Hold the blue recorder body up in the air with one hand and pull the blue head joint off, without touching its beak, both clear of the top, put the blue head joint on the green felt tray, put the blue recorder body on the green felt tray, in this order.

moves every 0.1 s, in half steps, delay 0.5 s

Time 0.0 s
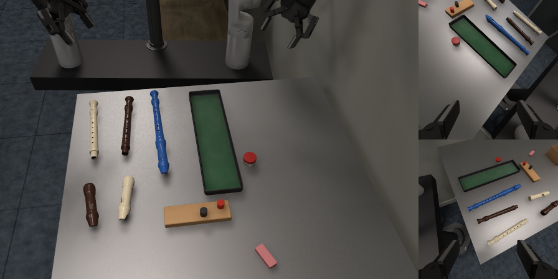C549 R421636459550585481470496405086e367549549 L549641468458588478425479562085e537549546

hold
R512510497502502500500 L498502496498498502500
R529522492504504498500 L491502487498492506500
R551540486506506496500 L486506477497486512500
R567552481506508494500 L478508470493482517500
R579564480508512493500 L477510464493478519500
R581566480506516494500 L473508462493476519500
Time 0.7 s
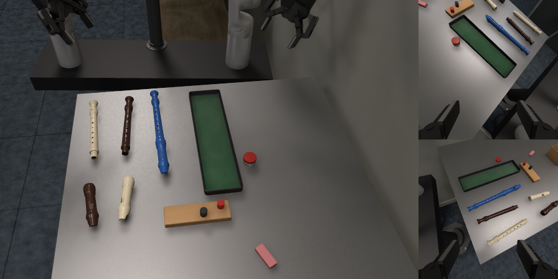C549 R421636459550585481470496405086e367549549 L549641468457588477424479562085e537549546

R583566482503518492500 L473508460493474519500
R581566482501522492500 L471508460494474521500
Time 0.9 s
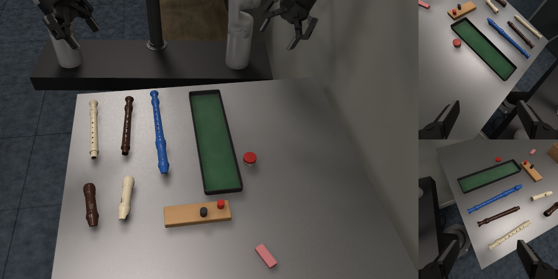C549 R425639457550585482468499405085e368549546 L548641466456586475423477559085e537549546

R575566482499528490500e539512461 L471508460494476521500
R567560487495530490500e548510476 L473508462495476516500
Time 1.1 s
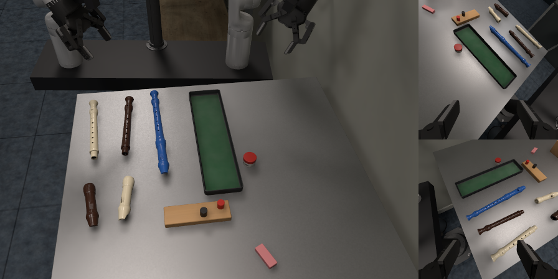C549 R433646455552584483465502406085e369549540 L545642462452582469420474554085e538549545

R553550490493532492470e551508488 L473506466495476516470
R542540493492530495500e542508495 L476506470495478514500
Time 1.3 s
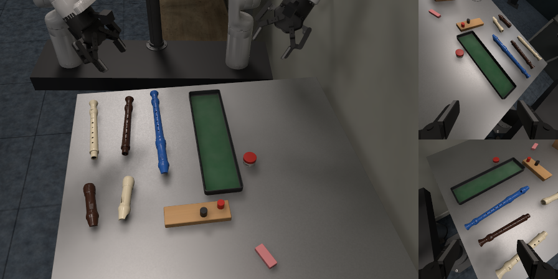C549 R445655452553583481458506410085e373551530 L541644457449577462417468545085e538550544

R532534496490528495500e531508492 L478506472497480512500
R522528496490528495500e523508486 L478504470499480512500
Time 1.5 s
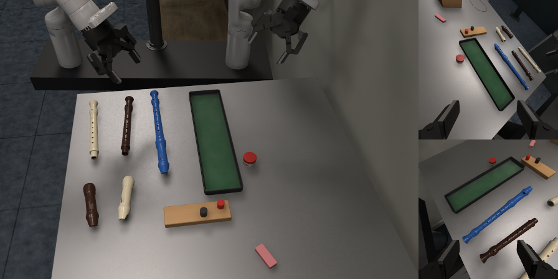C549 R452661450553582478452508413085e375552526 L539644453447573457416463540085e538550543

R516526501490528497500e521508486 L478506470499478514500
R512522501490528499500e531510492 L476506470499478514500
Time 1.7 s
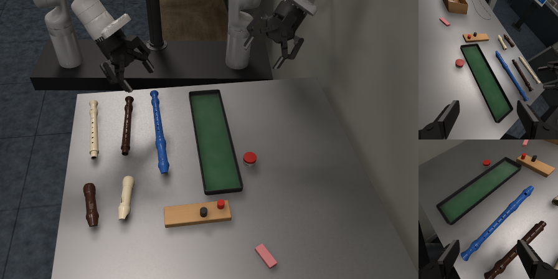C549 R460668449553579469440509421085e383554522 L535645448447568450415457531085e538550542

R514520501486534495500e552512502 L475506468499476514500
R511522509486536497500e572514519 L473508464499474514500
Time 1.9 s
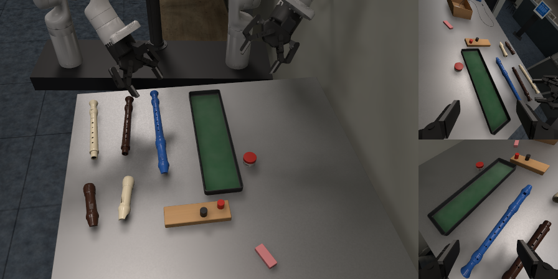C549 R464672448551577461432508427085e387555521 L533646445448565445415453525073e538550542

R502514504484540495500e576516524 L467508462501472516500
R501516510484536497500 L471508462503472516500
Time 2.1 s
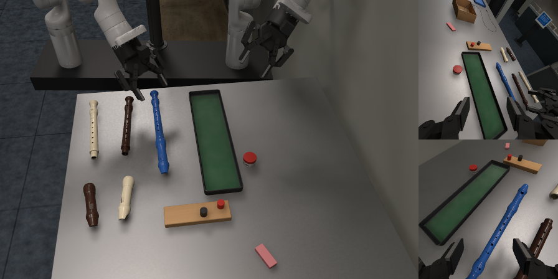C549 R465675448548576456427507432069e388555520 L531646442449563442416450520055e538550542

R490510507484536499500 L469506464503474514500
R491508511484534501500 L473506466503474514500
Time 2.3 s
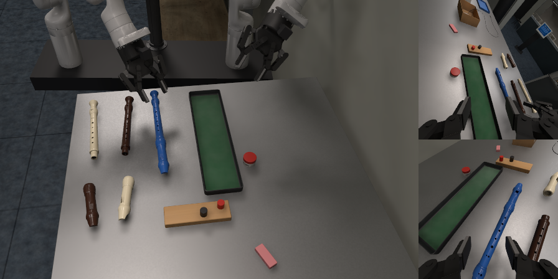C549 R467677448544574448420505440055e391556519 L529647439450560438417445513055e537550541

R491504509486528501500 L476504474503478512500
R490504507490520501500 L485502483503484508500
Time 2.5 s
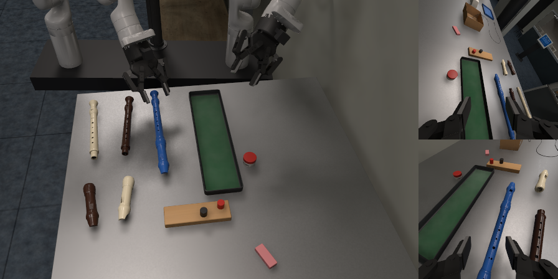C549 R467679449537570439413504451055e398557521 L525648434453558433420440505055e537550541

R494502502494512500500 L491500493
L498500498
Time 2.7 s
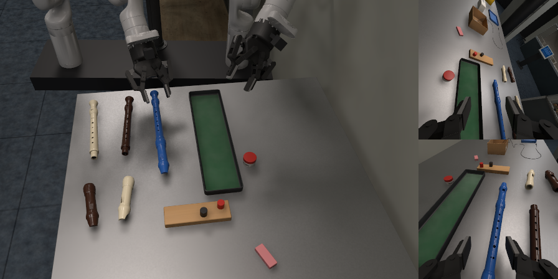C549 R467680450529566430407503463055e405559523 L522649430457556430424435496055e536550540

hold
hold
